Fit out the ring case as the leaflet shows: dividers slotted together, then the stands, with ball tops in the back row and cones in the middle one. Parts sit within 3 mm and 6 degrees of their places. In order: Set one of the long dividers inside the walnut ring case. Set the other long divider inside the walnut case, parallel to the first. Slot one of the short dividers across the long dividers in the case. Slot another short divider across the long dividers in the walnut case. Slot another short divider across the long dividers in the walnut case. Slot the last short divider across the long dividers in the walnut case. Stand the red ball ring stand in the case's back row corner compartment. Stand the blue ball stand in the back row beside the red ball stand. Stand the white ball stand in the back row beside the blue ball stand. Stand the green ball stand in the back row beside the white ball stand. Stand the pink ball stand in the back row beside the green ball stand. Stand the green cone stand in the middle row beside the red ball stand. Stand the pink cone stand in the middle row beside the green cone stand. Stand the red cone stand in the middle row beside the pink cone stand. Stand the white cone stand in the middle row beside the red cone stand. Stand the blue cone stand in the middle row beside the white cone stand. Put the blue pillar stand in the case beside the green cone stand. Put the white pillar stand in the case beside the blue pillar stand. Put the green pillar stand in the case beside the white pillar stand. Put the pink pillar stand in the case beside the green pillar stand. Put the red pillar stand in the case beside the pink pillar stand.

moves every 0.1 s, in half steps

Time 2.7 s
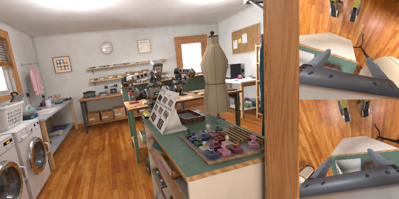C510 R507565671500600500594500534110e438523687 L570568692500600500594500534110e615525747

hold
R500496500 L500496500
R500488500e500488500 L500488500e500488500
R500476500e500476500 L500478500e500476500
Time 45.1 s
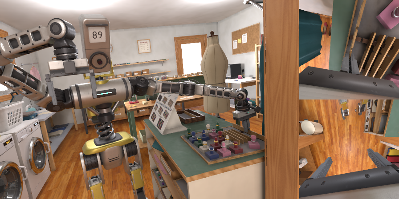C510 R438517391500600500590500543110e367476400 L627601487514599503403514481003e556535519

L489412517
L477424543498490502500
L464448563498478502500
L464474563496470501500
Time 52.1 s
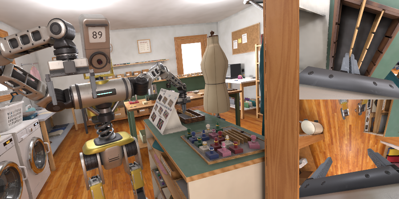C510 R438517391500600500590500543110e367476400 L561599605501600495597500523003e515502569

L500512502
L500512502502500500500
L500512502504500501500
L500512502506500501500
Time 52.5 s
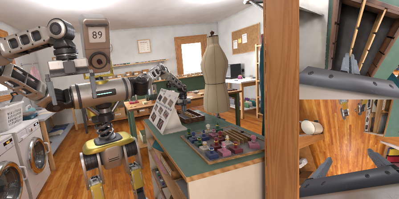C510 R438517391500600500590500543110e367476400 L561601605501600497597500523003e516503569

L500510502506500501500
L500510500504500503500
L500512500
L500512500
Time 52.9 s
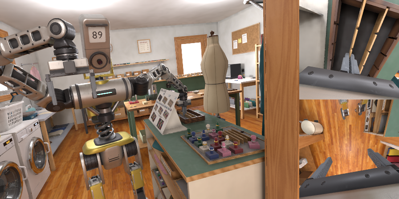C510 R438517391500600500590500543110e367476400 L561604605499600499597501523003e518504568

L500512500
L500510500
L500508500
L500506500
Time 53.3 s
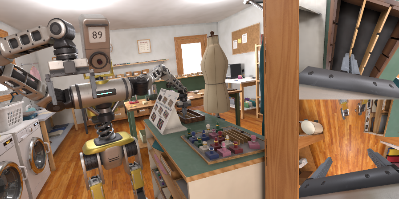C510 R438517391500600500590500543110e367476400 L561605605500600499597501523003e518505569

hold
L500502500
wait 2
L500502500500500500510
L500502500500500500508
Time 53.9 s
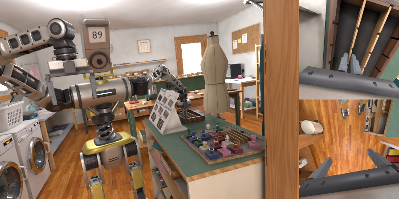C510 R438517391500600500590500543110e367476400 L561606605499600500597501523013e519506569

hold
hold
L500494500e491500505
L500476500e486484502
